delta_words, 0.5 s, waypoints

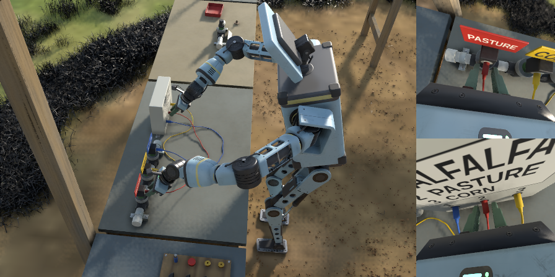R -175 1481 1605, -60 80 4, 9 2 100, 27. L -235 1423 1033, -61 79 6, 11 1 99, 27. Base. Camera 1540, 1 73 69, 100 -1 0

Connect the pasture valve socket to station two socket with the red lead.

R right 27 up 38 away 1 tipaway 1 open 7 L right 25 up 35 near 7 tipaway 0 open 7 B500500500
